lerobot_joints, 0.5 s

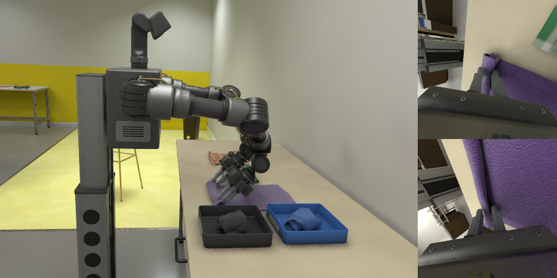R joints 86 -1 -128 74 -64 48 -106, 384 -71 855, -70 1 -72, 72 -1 -70, 20. L joints 86 6 -128 79 -66 46 68, 386 129 856, -70 1 -72, 72 -1 -70, 20. Torso joints 780. Base. Camera 159 -1328 1385, 12 97 -22, 99 -12 5
{"right_j1.pos": 85.7, "right_j2.pos": -1.1, "right_j3.pos": -127.6, "right_j4.pos": 74.4, "right_j5.pos": -63.8, "right_j6.pos": 48.2, "right_j7.pos": -106.1, "right_grip.pos": 18, "left_j1.pos": 86.5, "left_j2.pos": 5.5, "left_j3.pos": -128.3, "left_j4.pos": 78.7, "left_j5.pos": -66.2, "left_j6.pos": 45.6, "left_j7.pos": 68.5, "left_grip.pos": 18, "t1.pos": 780.4, "forward.pos": 0.0, "left.pos": 0.0, "turn_left.pos": 0.0}

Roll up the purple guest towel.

{"right_j1.pos": 89.7, "right_j2.pos": 2.8, "right_j3.pos": -122.7, "right_j4.pos": 83.8, "right_j5.pos": -62.9, "right_j6.pos": 37.2, "right_j7.pos": -99.3, "right_grip.pos": 24, "left_j1.pos": 91.1, "left_j2.pos": 9.4, "left_j3.pos": -125.2, "left_j4.pos": 88.4, "left_j5.pos": -63.0, "left_j6.pos": 35.8, "left_j7.pos": 76.0, "left_grip.pos": 23, "t1.pos": 780.5, "forward.pos": 0.0, "left.pos": 0.0, "turn_left.pos": 0.0}
